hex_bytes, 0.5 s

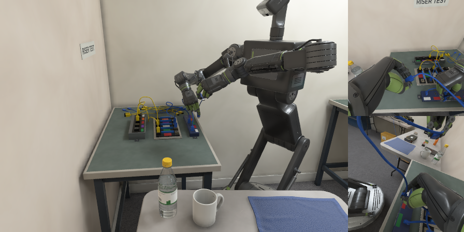R 133 445 1234, 35 93 3, 10 -1 -100, 0, tips 15 36 124, 17 55 125, 7 46 63, -10 43 56, -22 42 51. L 133 300 1069, -28 82 50, 93 9 37, 12, tips 15 -31 125, 24 -59 125, 6 -58 125, -10 -43 56, -22 -42 50. Base. Camera 553, 0 35 94, 100 1 0

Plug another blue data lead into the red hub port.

5B67E87E07F57FE804FF580080080080080080080080080080080080080080080076180BB326729C6860FFF800800800800800800800800800800800800800800800800800800
